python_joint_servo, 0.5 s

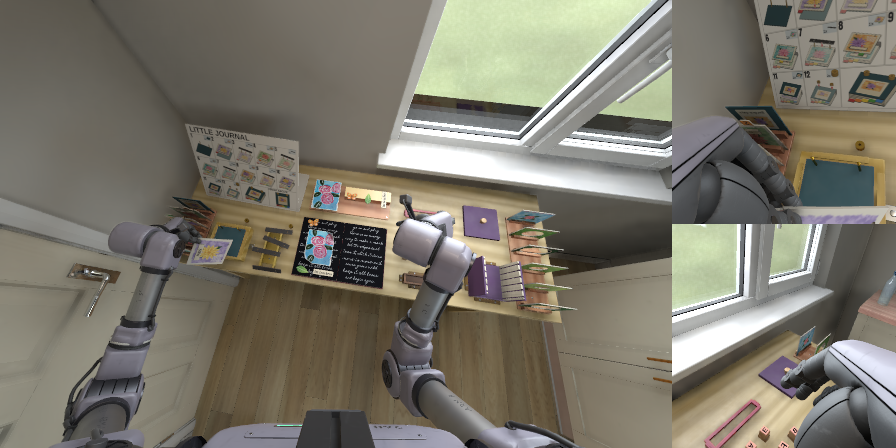R joints 4 -10 138 138 102 -118, 455 -232 1152, 42 8 -90, 18 -98 0, 96, tips 15 -12 123, 26 105 124, 5 106 125, -16 106 122, -40 102 103. L joints -4 39 108 28 -79 47, 436 455 1024, -13 -22 -97, -83 -51 23, 0, tips 15 -41 124, 21 -53 126, 5 -52 125, -12 -42 56, -28 -40 51. Torso joints 715. Base. Camera 216 0 1722, 37 0 -93, 1 -100 0
right.servo_j([0.062, -0.183, 2.401, 2.408, 1.774, -2.059])
right.gripper.move(0.096)
right.move_thumb(0.015, -0.012, 0.123)
right.move_index(0.026, 0.105, 0.124)
right.move_middle(0.005, 0.106, 0.125)
right.move_ring(-0.016, 0.106, 0.122)
right.move_little(-0.040, 0.102, 0.103)
left.servo_j([-0.069, 0.686, 1.892, 0.486, -1.380, 0.812])
left.gripper.move(0.000)
left.move_thumb(0.015, -0.041, 0.124)
left.move_index(0.021, -0.053, 0.126)
left.move_middle(0.005, -0.052, 0.125)
left.move_ring(-0.012, -0.042, 0.056)
left.move_little(-0.028, -0.040, 0.051)
torso.move(0.715)
base.move(0.000, 0.000, 0.000)

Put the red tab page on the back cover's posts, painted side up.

right.servo_j([0.061, -0.184, 2.401, 2.406, 1.773, -2.059])
left.servo_j([-0.133, 0.825, 1.793, 0.859, -1.257, 1.237])
left.move_thumb(0.018, -0.062, 0.115)
left.move_index(0.020, -0.041, 0.121)
left.move_middle(0.005, -0.043, 0.120)
left.move_little(-0.027, -0.040, 0.051)
